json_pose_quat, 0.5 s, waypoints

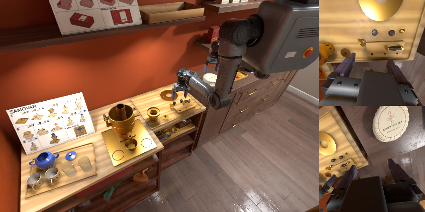R 464 1 1053, 0 0 -100, 0 -100 0, 94. L 349 312 925, 0 1 -100, 3 -100 -1, 94. Base. Camera -566 763 1732, 71 -22 -67, -28 -96 3
{"right": {"position": [0.464, 0.001, 1.053], "rotation": [0.000, 1.000, 0.000, 0.000], "gripper": 0.094}, "left": {"position": [0.349, 0.312, 0.925], "rotation": [0.003, -1.000, -0.013, 0.001], "gripper": 0.094}, "base": [0.000, 0.000, 0.000]}

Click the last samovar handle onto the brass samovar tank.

{"right": {"position": [0.464, 0.001, 1.054]}, "left": {"position": [0.375, 0.223, 0.878], "rotation": [0.002, -0.992, -0.126, 0.000]}}
